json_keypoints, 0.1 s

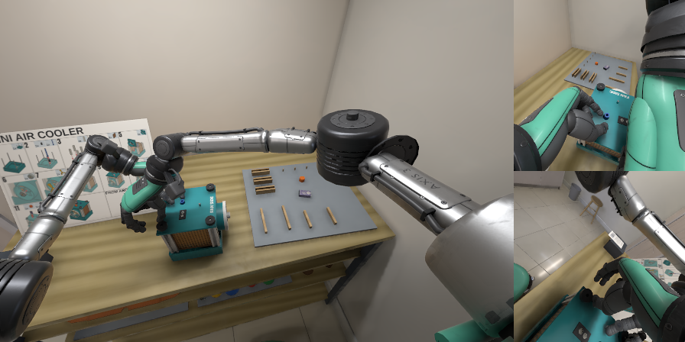R 429 166 172, 1 1 -100, -19 98 1, 25, tips 12 30 123, 24 70 125, 6 70 125, -10 40 66, -22 39 60. L 505 114 165, -60 -32 -74, -52 85 5, 6, tips 15 -32 124, 15 -62 126, 6 -44 74, -10 -40 66, -22 -39 59. Base. Head -14 41. Camera 88 -19 610, 72 -18 -67, -23 -97 1
{"right": {"points": [427.4, 165.1, 291.7, 433.5, 144.1, 171.6, 424.7, 188.2, 171.9], "thumb": [12.0, 30.4, 123.3], "index": [23.8, 70.3, 125.4], "middle": [6.3, 70.3, 125.5], "ring": [-10.3, 40.3, 65.6], "little": [-21.8, 39.0, 59.6]}, "left": {"points": [576.9, 151.9, 253.6, 498.4, 125.2, 165.8, 512.0, 102.8, 164.4], "thumb": [15.2, -31.7, 124.5], "index": [15.3, -62.3, 126.1], "middle": [6.5, -43.5, 74.1], "ring": [-9.6, -39.9, 66.3], "little": [-21.5, -39.2, 59.4]}, "base": [0.0, 0.0, 0.000], "head": [-0.237, 0.719]}

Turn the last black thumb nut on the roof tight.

{"right": {"points": [411.9, 152.8, 289.3, 418.2, 128.9, 169.2, 408.3, 178.7, 169.5], "thumb": [12.4, 24.0, 124.3], "index": [23.7, 70.4, 125.3], "middle": [6.3, 70.8, 125.4], "ring": [-10.4, 41.0, 64.8], "little": [-21.5, 39.0, 59.5]}, "left": {"points": [577.2, 150.3, 235.3, 494.0, 131.0, 148.9, 514.4, 98.0, 145.3], "thumb": [15.2, -31.5, 124.5], "index": [7.3, -85.6, 126.1], "middle": [5.7, -43.5, 73.9], "ring": [-10.6, -39.9, 66.3], "little": [-21.0, -39.2, 58.9]}, "base": [-0.1, -0.3, 0.000], "head": [-0.235, 0.719]}
